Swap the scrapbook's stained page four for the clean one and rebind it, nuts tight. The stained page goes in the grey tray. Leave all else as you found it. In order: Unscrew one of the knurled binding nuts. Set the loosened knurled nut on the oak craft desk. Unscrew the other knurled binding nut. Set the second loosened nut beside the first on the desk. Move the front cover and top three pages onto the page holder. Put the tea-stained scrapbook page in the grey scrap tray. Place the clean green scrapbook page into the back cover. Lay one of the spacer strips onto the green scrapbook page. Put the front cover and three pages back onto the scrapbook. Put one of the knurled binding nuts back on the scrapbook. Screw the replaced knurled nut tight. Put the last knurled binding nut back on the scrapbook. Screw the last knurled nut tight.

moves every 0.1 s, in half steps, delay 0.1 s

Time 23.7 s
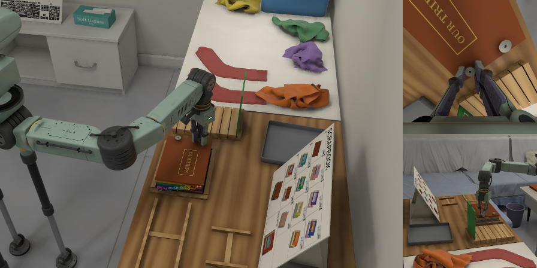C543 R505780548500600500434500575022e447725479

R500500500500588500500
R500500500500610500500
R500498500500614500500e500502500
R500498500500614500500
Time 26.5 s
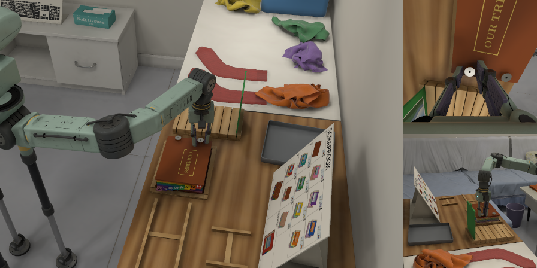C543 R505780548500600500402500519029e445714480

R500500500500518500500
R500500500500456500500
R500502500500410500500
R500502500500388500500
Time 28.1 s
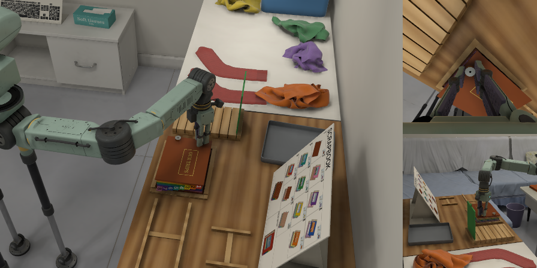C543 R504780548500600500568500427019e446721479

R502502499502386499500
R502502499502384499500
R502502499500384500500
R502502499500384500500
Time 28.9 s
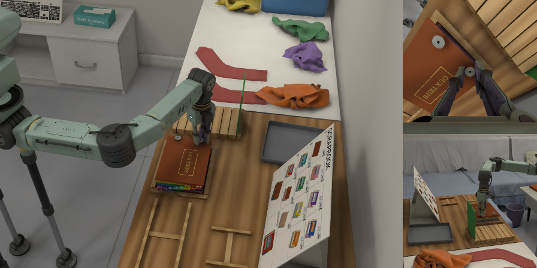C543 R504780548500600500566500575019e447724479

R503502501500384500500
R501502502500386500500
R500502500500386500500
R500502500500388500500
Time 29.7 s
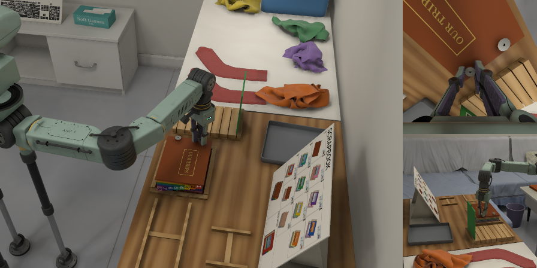C543 R505780548500600500434500575019e447725479

hold
R500502500501502502510
R500502500501510502500
R500500500500548500500
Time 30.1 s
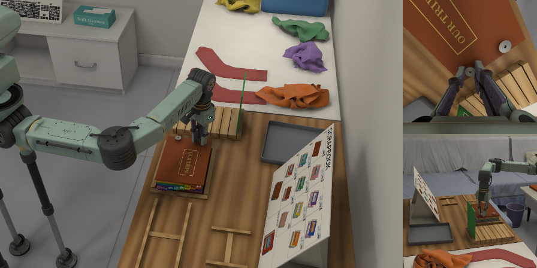C543 R505780548499600500434500575023e447725479

R500498500499590498500
R500498500500610500500
R500500500500614500500
R500500500500614500500
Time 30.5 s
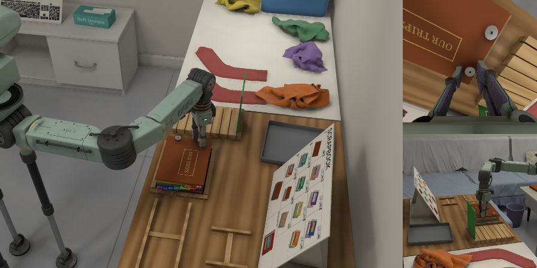C543 R505780548500600500492500600029e447724479

R498500501500614500500e501502502
R500498500500614500500
R500500500500614500500
R500498500500612500500
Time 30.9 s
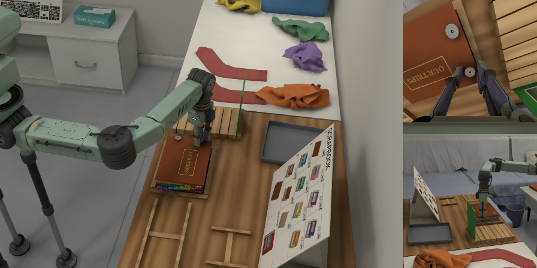C543 R505780548500600500568500573029e447724479

R500500500500616500500
R500500500500616500500
R500502500500614500500
R500500500500614500500
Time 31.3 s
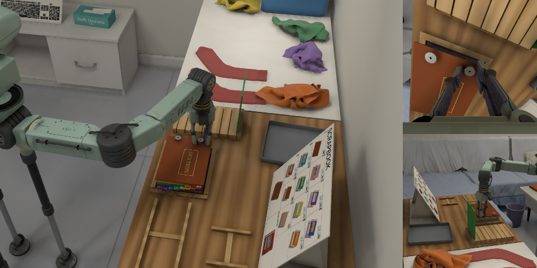C543 R505780548500600500600500498029e446722479

R500500500500612500500
R500500500500614500500
R500500500500614500500
R500500500500616500500
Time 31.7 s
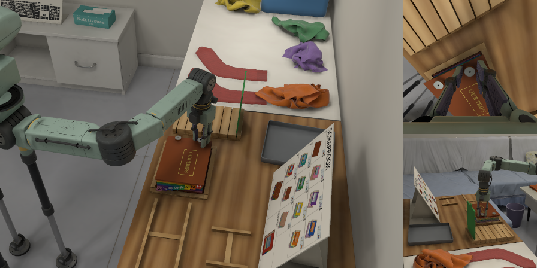C543 R505780548500600500566500425029e446720479

R500500500500612500500e500500500
R500500500500614500500
R500500500500614500500
R500500500500616500500
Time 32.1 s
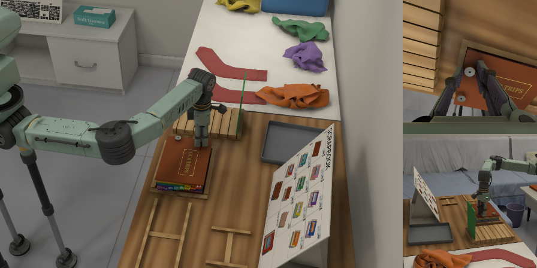C543 R505780548500600500490500400029e446719479

R500500500500616500500
R500500500500616500500
R500500500500612500500
R500498500500614500500
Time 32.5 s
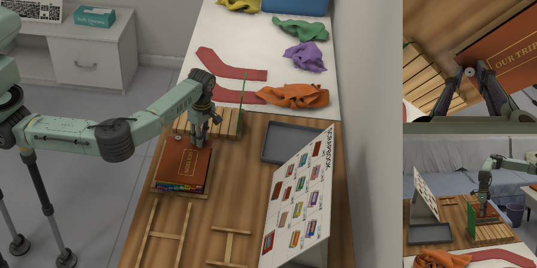C543 R505780548500600500419500441029e446717479

R500500500498614501500
R500500500498614501500
R500500500500608500485
R500500500500566500500
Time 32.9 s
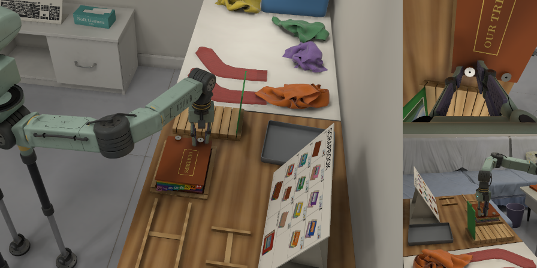C543 R505780548500600500402500519029e445714480

R500500500500516500500
R501500502500456500500
R500500500500412500500
R500500500500390500500
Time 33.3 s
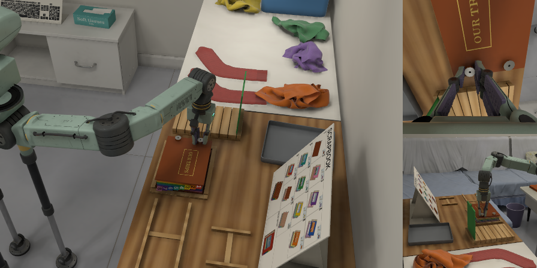C543 R505780548500600500401500517020e446714480

R500500500500384500500
R500500500500384500500
R500500500500386500500
R500500500501386502500
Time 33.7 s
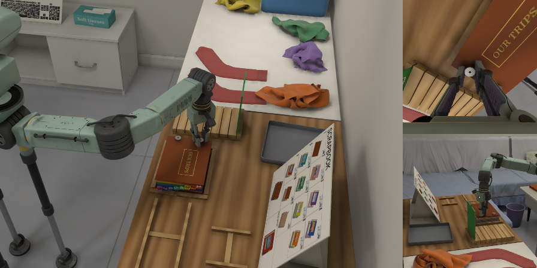C543 R505780548500600499421500438019e446717479

R500500500501388502500
R500500500500386500500e500516496
R500500500500386500500
R500500500500384500500
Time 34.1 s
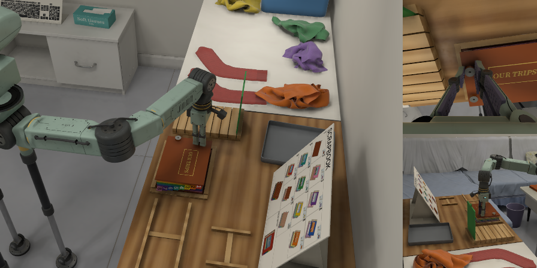C543 R505780548500600500491500400019e446720479

R500500500500384500500
R500500500500386500500
R500500500500388500500
R500500500500384500500
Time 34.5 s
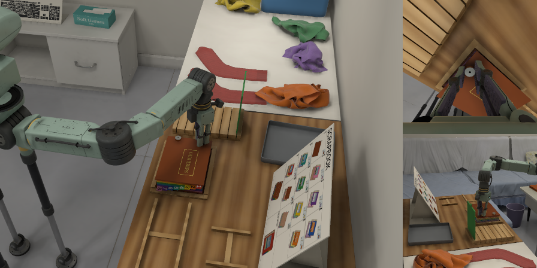C543 R505780548500600500568500427019e446721479

R499500498501384502500
R499500498501386502500
R500500500500386500500
R500500500500386500500
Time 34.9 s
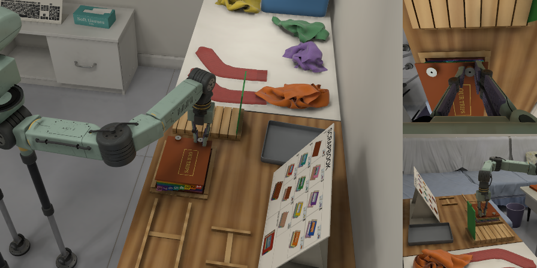C543 R505780548500600500600500502019e446722479

R500500500500386500500
R500500500500384500500
R502500499500384500500
R502500499500384500500
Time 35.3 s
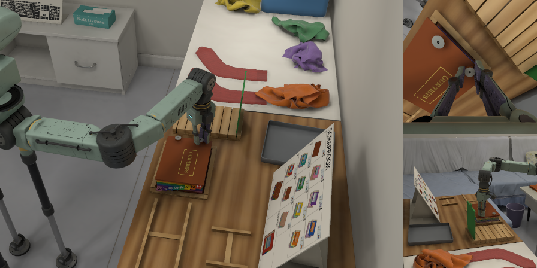C543 R505780548500600500566500575019e447723479

R502500499500386500500
R500500500500386500500
R500500500500388500500
R500500500500386500500
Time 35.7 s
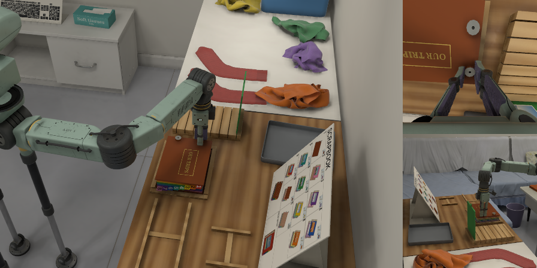C543 R505780548500600500489500599019e447724479

R500500500500392500500
R500502500500430500500
R500502500500472500500
hold
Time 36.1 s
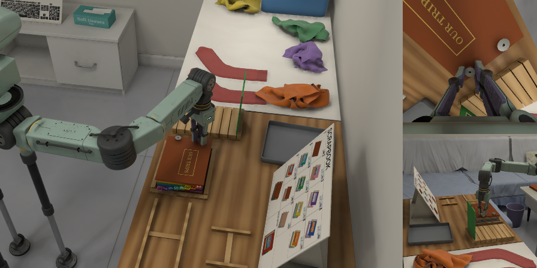C543 R505780548500600500434500575019e447725479

hold
R500500500500502500510
R500500500500508500509
R500500500500542500500e500504500
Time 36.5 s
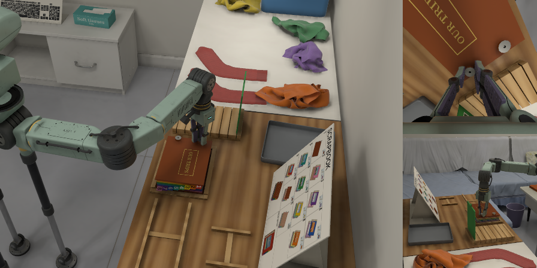C543 R505780548500600500434500575022e447725479

R500500500500578500500
R500500500500598500500
R500498500500600500500
R500500500500602500500
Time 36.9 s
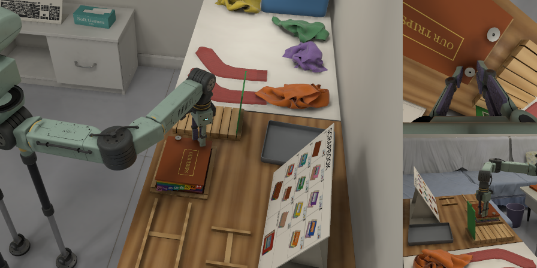C543 R505780548500600500484500599028e447724479

R500500500500600500500
R500500500500598500500
R500500500500602500500e499500498
R500500500500602500500
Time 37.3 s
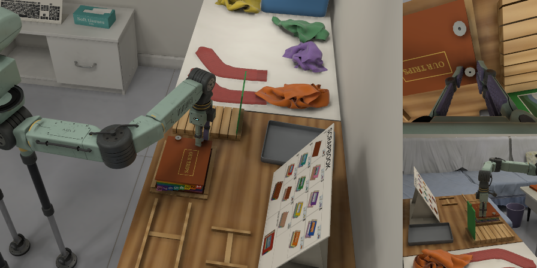C543 R505780548500600500554500584028e447723479

R500500500500600500500
R500500500500600500500
R500500500500598500500
R500500500500598500500
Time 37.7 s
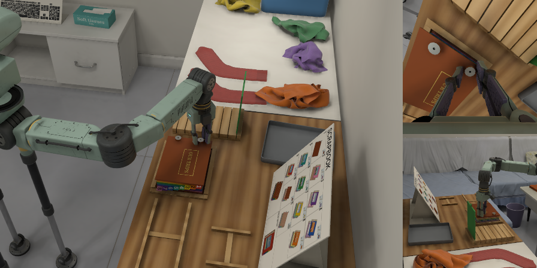C543 R505780548500600500597500526028e446722479

R500500500500594500486
R500500500500558500500
R500500500500514500500
R500500500500462500500
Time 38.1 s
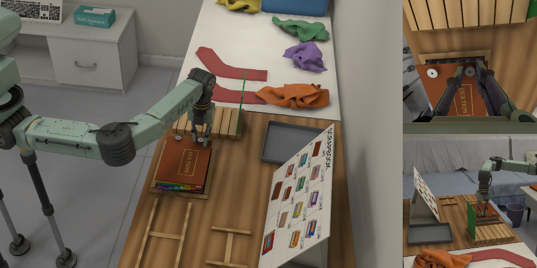C543 R505780548500600500597500474020e446722479

R500500500500422500500
R500500500500404500500
R500500500502398499500
R501500502502400499500
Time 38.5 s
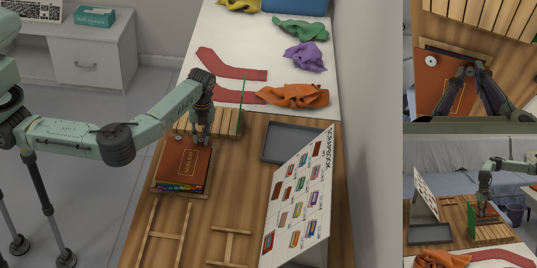C543 R505780548500600499596500528019e446723479

R501500502500398500500
R501500502500398500500
R500500500500400500500
R500500500500400500500
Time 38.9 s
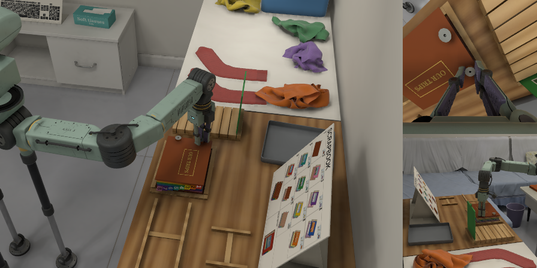C543 R505780548500600500552500585019e447723479

R498500501500398500500
R498500501500398500500
R498500501501398502500e500510500
R500500500500402500500
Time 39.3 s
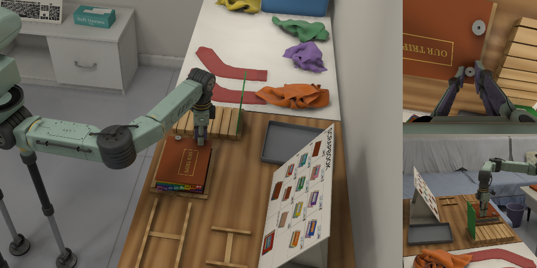C543 R505780548500600500482500598019e447725479

R500500500500406500500
R500494500500440500500
R500488500500476500500
R500484500
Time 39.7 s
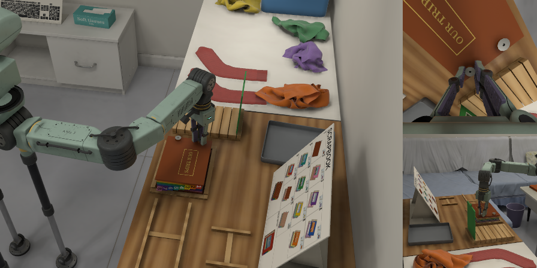C543 R505779548500600500434500575019e447725479

R500486500
R500492500
hold
hold
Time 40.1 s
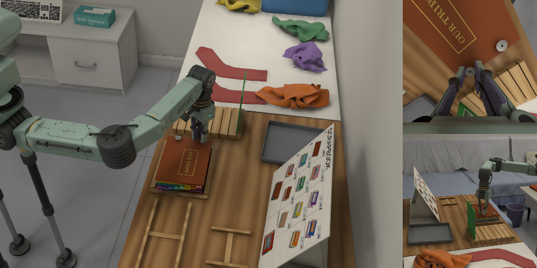C543 R505777548500600500434500575019e447724479

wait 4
R521500493500526500500
R546500484500556500500
R569498477500582500500
R580502471500598500500
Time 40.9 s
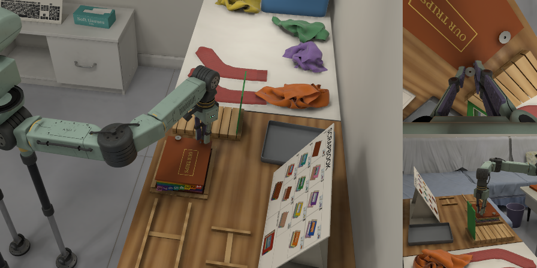C543 R511777546500600500456500590019e448723483

R581518470499606498500
R574538474499608498500
R552556483499612498500
R525564491499606498500
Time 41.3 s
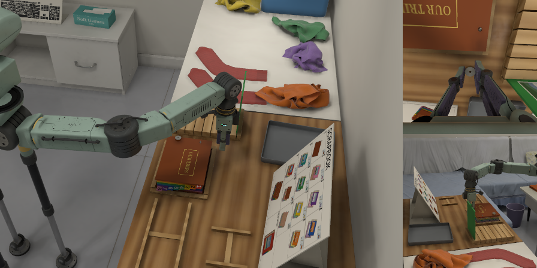C543 R527782540499600500532500595019e451727493

R510554497499590498500
R505538497499572498500
R503524501499540498500
R500520500500516500513
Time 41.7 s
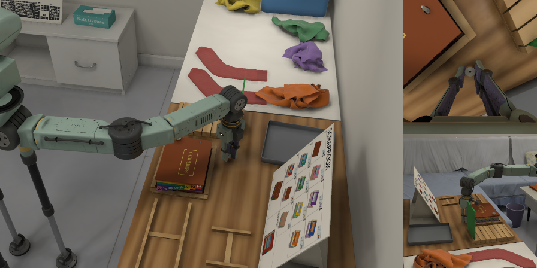C543 R529792539500600500580500560019e451731494

R500514500
hold
hold
hold
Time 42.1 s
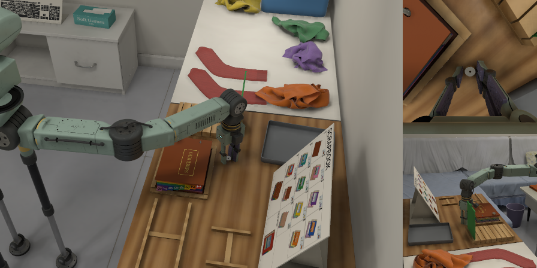C543 R529794539500600500582500558032e451732494

hold
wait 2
R500478500
R500452500500504500500
R497424499500528500500
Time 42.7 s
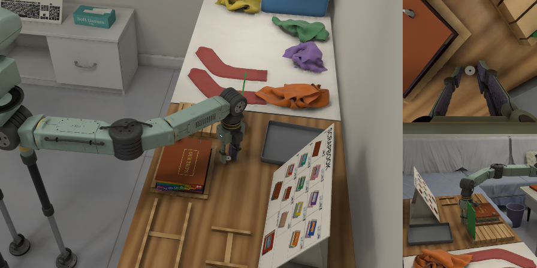C543 R529789539500600500582500557032e451729494

R490418503500554500500
R464434510500576500500e494472472
R437458518500592500500
R418480521500600500500
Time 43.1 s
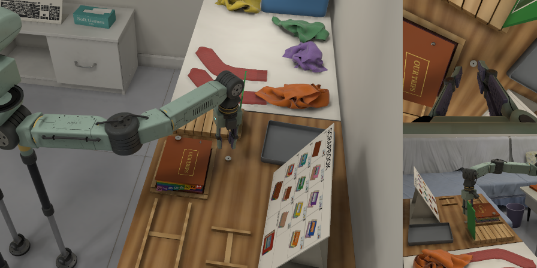C543 R522776541501600500600499509032e449723488

R410492523501602502500
R407496525501604502500
R407498525501604502500
R405498526502606504500
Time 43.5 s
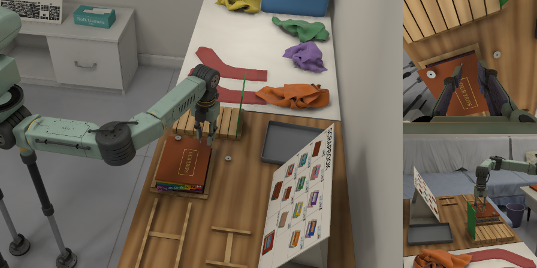C543 R503774546501600500579499438032e445720477

R409498524502608504500
R420498520500598504500
R438498515499582503500
R462500509501552502500
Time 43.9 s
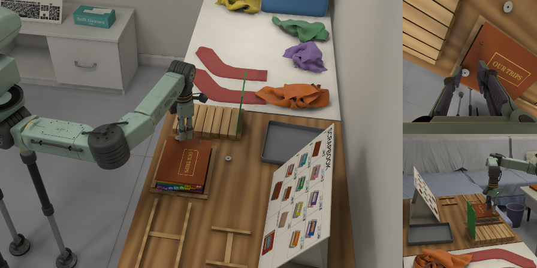C543 R487773550500600500521499402032e443717472

R484500504501524502500
hold
R500500500
hold
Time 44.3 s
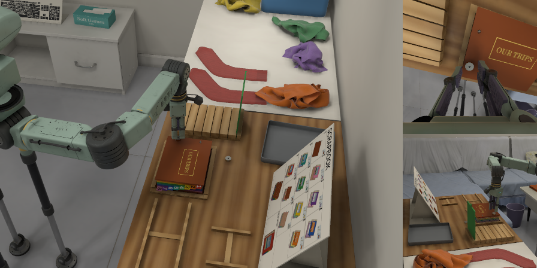C543 R485773551500600500510500400032e442716471

hold
hold
R501516502500532500500
R501532502500566500500
R501536502500580500500
